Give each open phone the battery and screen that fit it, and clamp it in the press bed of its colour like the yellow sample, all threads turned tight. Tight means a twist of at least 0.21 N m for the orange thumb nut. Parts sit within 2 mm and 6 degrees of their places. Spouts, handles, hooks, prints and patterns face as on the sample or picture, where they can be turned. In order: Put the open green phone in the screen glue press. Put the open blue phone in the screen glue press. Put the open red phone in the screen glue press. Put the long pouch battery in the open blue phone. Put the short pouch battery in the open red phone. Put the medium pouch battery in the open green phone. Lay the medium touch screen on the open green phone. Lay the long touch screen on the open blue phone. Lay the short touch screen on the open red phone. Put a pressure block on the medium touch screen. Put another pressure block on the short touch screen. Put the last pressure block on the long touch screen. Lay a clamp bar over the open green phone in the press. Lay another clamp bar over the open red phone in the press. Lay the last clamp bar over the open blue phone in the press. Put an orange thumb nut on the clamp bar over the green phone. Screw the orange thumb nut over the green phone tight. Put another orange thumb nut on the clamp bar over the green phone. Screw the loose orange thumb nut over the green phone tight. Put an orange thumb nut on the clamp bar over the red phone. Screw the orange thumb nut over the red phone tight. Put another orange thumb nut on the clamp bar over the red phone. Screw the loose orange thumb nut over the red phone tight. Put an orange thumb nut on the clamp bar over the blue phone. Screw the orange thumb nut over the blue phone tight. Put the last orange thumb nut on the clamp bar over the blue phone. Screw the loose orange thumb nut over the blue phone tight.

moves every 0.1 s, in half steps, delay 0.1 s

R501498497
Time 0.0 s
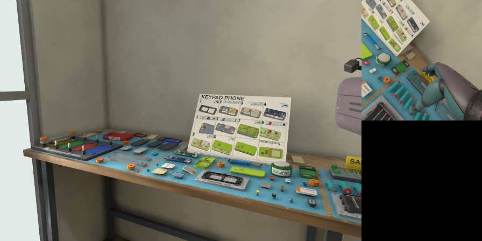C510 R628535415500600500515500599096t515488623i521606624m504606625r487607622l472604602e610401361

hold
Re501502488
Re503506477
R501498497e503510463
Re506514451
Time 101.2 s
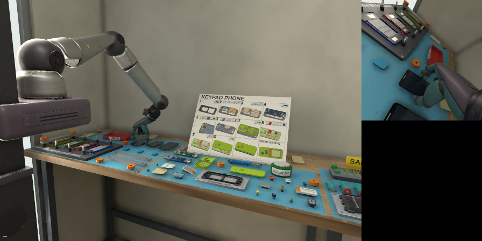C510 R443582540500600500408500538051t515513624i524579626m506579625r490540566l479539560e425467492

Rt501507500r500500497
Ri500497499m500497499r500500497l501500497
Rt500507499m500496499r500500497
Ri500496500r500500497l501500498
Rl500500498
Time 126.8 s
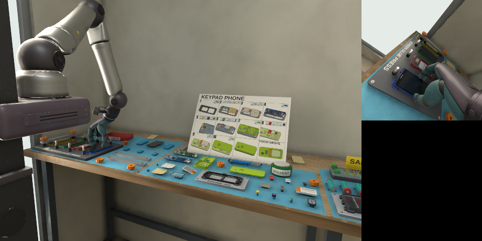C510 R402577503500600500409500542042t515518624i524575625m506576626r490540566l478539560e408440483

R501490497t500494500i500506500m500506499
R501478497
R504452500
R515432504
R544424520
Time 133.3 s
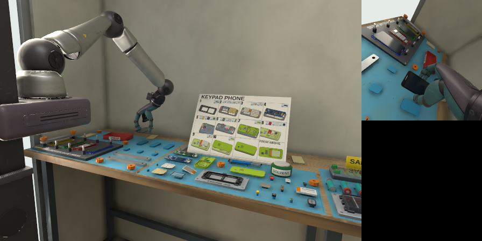C510 R448563529500600500409500542047t515516625i524579625m506579625r490541559l478540554e426450485

R356496458
R356498458
R356498458
R354498459
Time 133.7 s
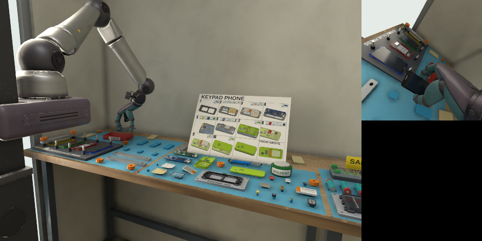C510 R426562523500600500409500542047t515516625i524579625m506579625r490541559l478540554e414441482

R356498458
R356498458
R357504457
R358510459
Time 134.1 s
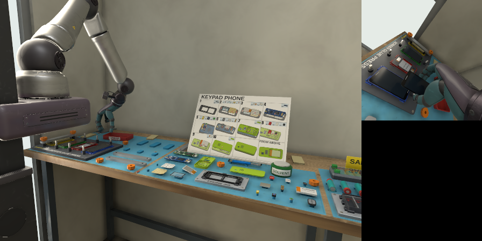C510 R403562518500600500409500542047t515516625i524579625m506579625r490541559l478540554e404434478

R375526462
R403542470
R437550478
R466546489
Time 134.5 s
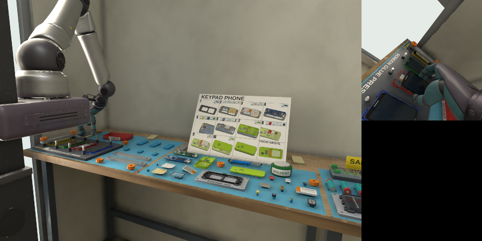C510 R385567512500600500409500542047t515516625i524579625m506579625r490541559l478540554e396432477

R486532493
hold
Rt499506499i500496500
R501502497
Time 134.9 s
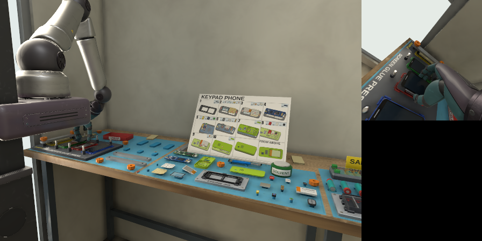C510 R382572512500600500409500542047t515516625i524579625m506579625r490541559l478540554e396436480

hold
hold
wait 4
R501504497500502500500t501507500
R503510497500504500500
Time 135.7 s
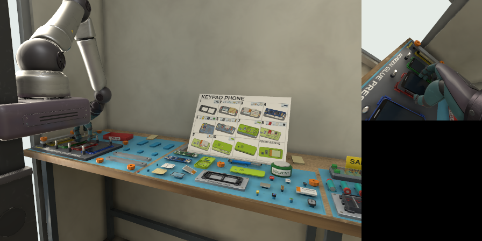C510 R382572512500600500409500542047t514516624i524578625m506579625r490541559l478540554e396437480

R503518497500506500500
R503522497
R501524497
R501524497
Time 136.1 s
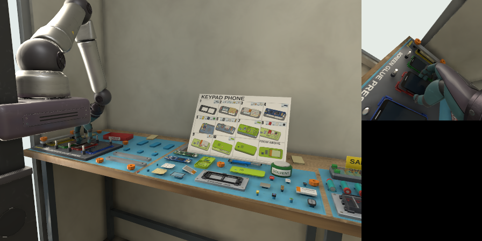C510 R382575512500600500410500544047t514516625i524578625m506579625r490541559l478540554e396438482

R501520497
R501514497t502507499
R501508497
hold
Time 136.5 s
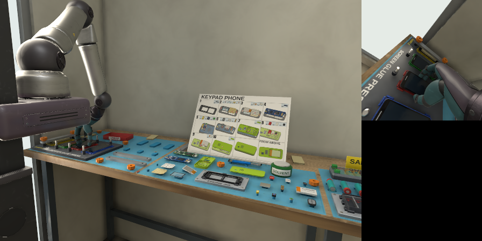C510 R382578511500600500410500544047t515516625i524578626m506579625r490541559l478540554e397441484

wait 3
Rt500503500i500498500m500499500
Rt499500500i500499500m500499500
Rt500498500i500502500m500502500
Rt500497500i500503500m500503500
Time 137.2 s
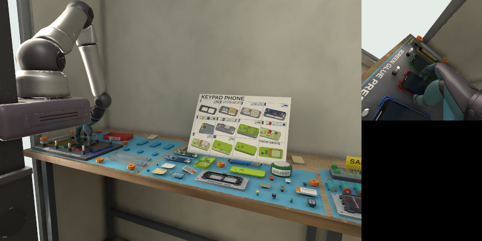C510 R382578511500600500410500544049t515515625i524579626m506579625r490541559l478540554e397442484

hold
Rm500501500r500500501l500500501
Rr500500502l500500502
R501494497
R501490497r500500502l500500502
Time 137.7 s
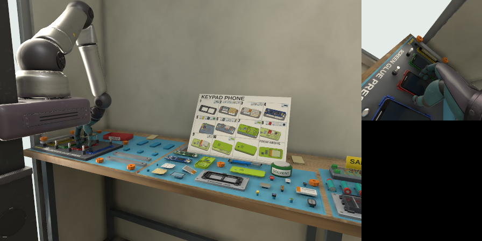C510 R382578511500600500410500544054t515512625i524581626m506581625r490541561l478540555e397442484

R501486497r500500502
R501488497l500500502
R501490497r500500502
Rr500500502l500500502
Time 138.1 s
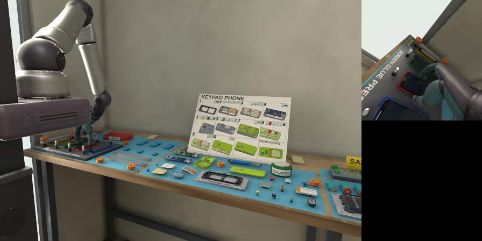C510 R382577511500600500410500544054t515512625i524581626m506581625r490541563l478540557e397440483

hold
Rr500499502
Rl501499501
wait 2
Rt500505500i500495500m500495500
hold
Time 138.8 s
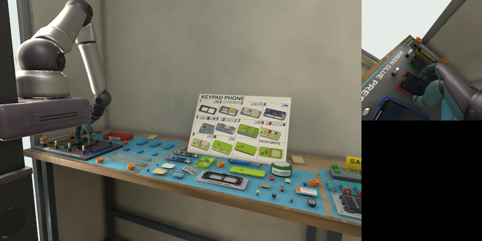C510 R382576511500600500410500544053t515512625i524581626m506581625r490540566l479539559e397440483

Ri500495500m500495500
Ri500498500m500499500
Rt500506499i499497500m500497500r500500498l500500498
Rt500502499m500499500r499500500l500499500
R499502498i500500499r500500501l500500501
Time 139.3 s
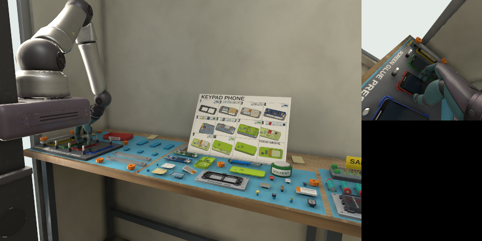C510 R382576511500600500410500544042t515518625i524575626m506576625r490540565l479539559e397440483

R499504498t500498500i500501500
R499506498
R499506498
R502506499
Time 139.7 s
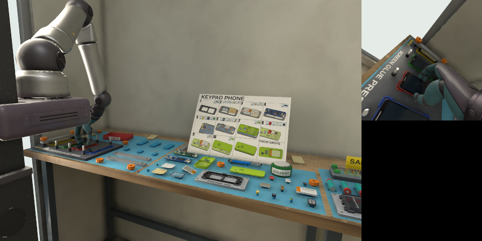C510 R382577511500600500410500544041t515519624i523575625m506575625r490540566l479539560e396440483

R504502498
hold
R500500496
hold
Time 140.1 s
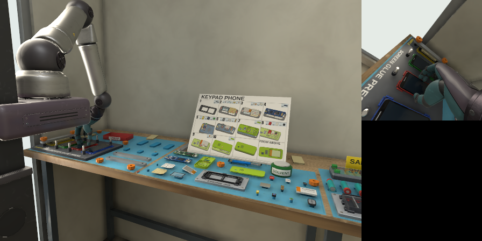C510 R382578512500600500410500544041t515518624i523575626m506575625r490540566l479539560e397441484

R500500496
hold
R500498500
R501498502
R502498499
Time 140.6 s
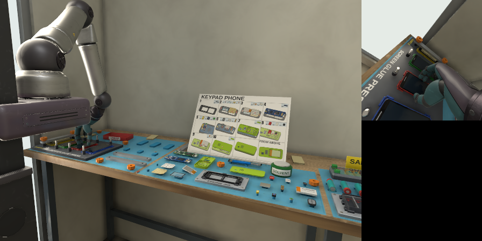C510 R382578511500600500410500544041t515518624i523575626m506575625r490540566l479539560e397441484

hold
R503494497
R501492497
R501492497
hold
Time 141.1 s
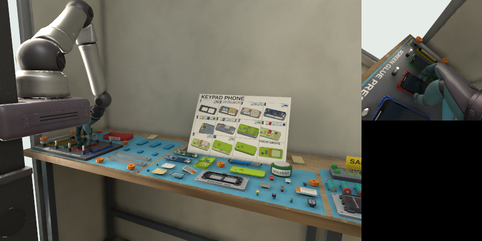C510 R382577512500600500410500544041t515518624i523575626m506575625r490540566l479539560e397441484

hold
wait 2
R501492497
R501482497
R501462497
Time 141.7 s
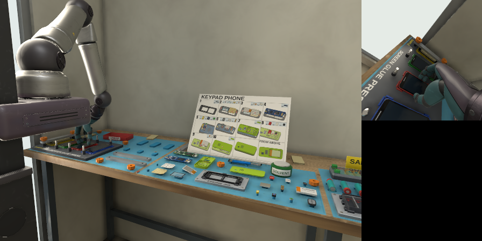C510 R382577512500600500410500544041t515518624i523575626m506575625r490540566l479539560e397440483

R501444497
R501430497
R501430497
R501446497
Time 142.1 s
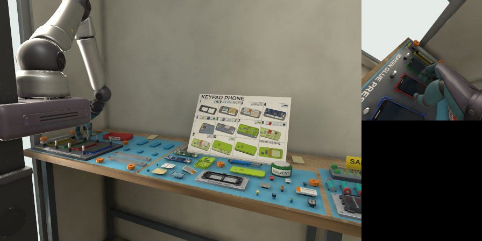C510 R382570511500600500410500544041t515518624i523575626m506575625r490540566l479539560e396435479

hold
hold
hold
hold
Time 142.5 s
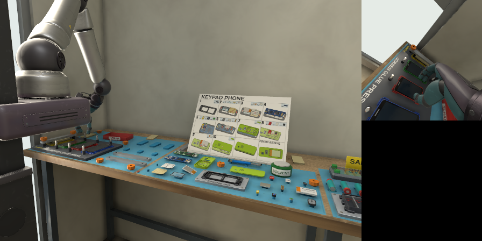C510 R382563511500600500410500544041t515518624i523575626m506575625r490540566l479539560e395430474

hold
Rt500497501i500505501m500496498
Rt500490502i498511502m499481487
Rt500480501i495522500m499473471
Rt501479499i494521498m500476457
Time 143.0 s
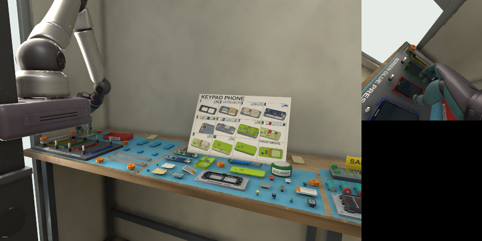C510 R382563511500600500410500544046t515511626i522584627m506561616r490540566l479539560e395430474

Rt500481497i494517496m501488469
Rt500488497m501496485
Ri498504499m500499494
Rm500500495
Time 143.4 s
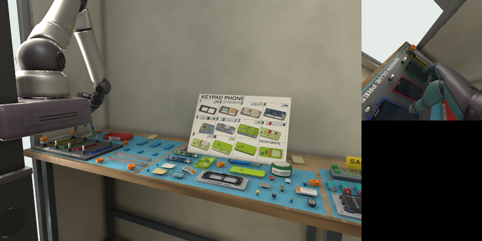C510 R382563511500600500410500544069t515489623i515605624m506543579r490540566l479539560e395430474

Rt500499500
Rt500506502i500494502
R499496503t500516501i500489502
R497492508t500516498i500489501
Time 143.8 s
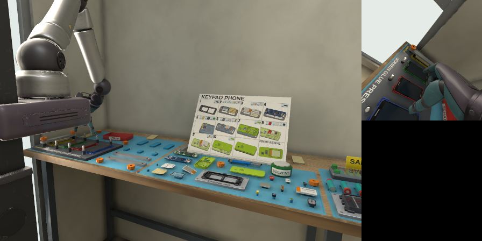C510 R382563511500600500410500544066t515491624i515602625m506543575r490540566l479539560e395430474

R488490532500498500500t500512495i500489496
R480492557500496500500t500509490i500490491
R471496590500494500500t501511485i501487483
R464498613500492500500t500508496i500496498m500500499r500500499l500500499
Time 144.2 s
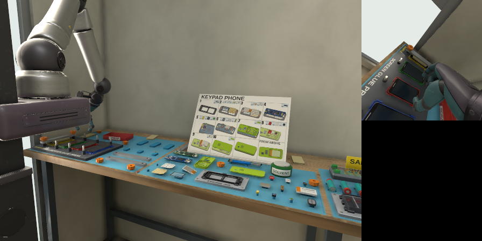C510 R380562517500600500410500543039t516510617i515584619m506543575r490540566l479539560e394430475

R457498627503492501500t499499499i500500497r499500500
R455498633503490501500t499499498i500500497
R454498635503492501500t499501497i500496496m500500499r500500499
R454496635500490500500t500504498m500500497r500500497l501500497
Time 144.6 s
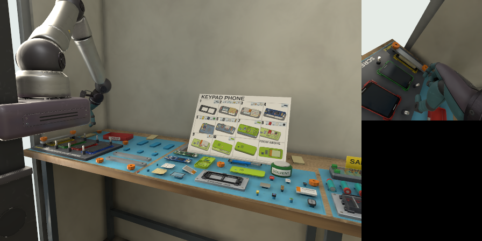C510 R374562536500600500408500539033t515514611i516580612m506544574r490540566l478539559e390437480

R454498635500492500500t501500499i500500499m500500501r501500500l501500500
R454500635502490499500t500500501i500499499m500500501r500501500
R456514630502492499500t500501501i500498499m500500498r500501498l500500499
R457530623503492501500t500499500i500501500m500500501r500500501l500500501
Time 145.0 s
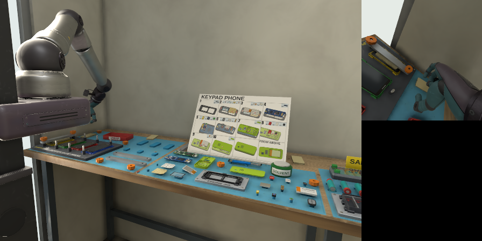C510 R367563558500600499406500535030t515515611i515578611m506543573r490541565l479539559e385449487

R467546596t500501499i500500499m501500500r500499501l500500501
R477554565t500501499i500499499m500500498r500500498l500500498
R488548536
R494536516t500499498i500500497m500500502r500500502l500500501
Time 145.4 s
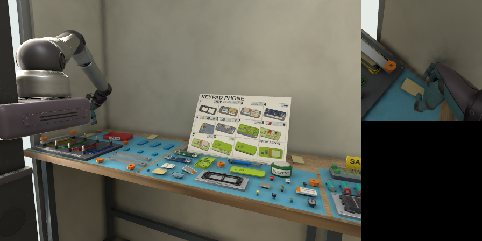C510 R362569572500600499405500532029t515516610i516577610m506544571r490540563l479539557e383466494

R498522505t500499500i500501500m500500503r500500503
Rt500501500i500499500m500500499r499500500l501500500
Rt500499500i500501500m500500501r500500501l500500501
Rt500502499i500498498m500500499r500500499l500500499
